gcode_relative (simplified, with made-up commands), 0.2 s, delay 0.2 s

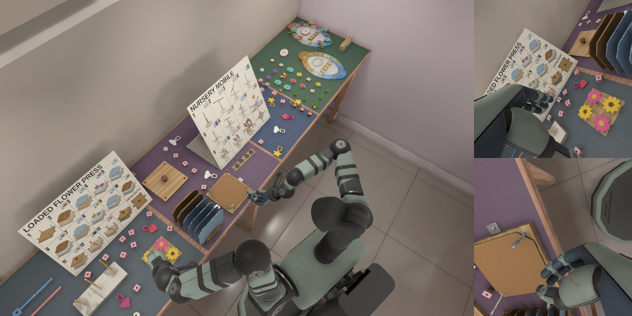R 455 -55 93, 80 56 -24, -26 -5 -96, 8, tips 13 29 104, 20 50 105, 6 49 105, -9 34 55. L 373 420 275, 0 0 -100, -100 0 0, 81, tips 13 10 103, 18 -89 104, 3 -90 105, -11 -90 102. Base. Camera 29 432 1407, 40 -36 -84, -62 -78 4

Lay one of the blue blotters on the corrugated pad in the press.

T1 G91 G1 X-0.2 Y1.7 Z0.6 A-1.0 B-1.2 C1.0 S10.4
T1 M100 (thumb) -0.2 -2.0 0.0
T1 M100 (index) 0.3 1.5 -0.1
T1 M100 (middle) 0.0 2.0 0.0
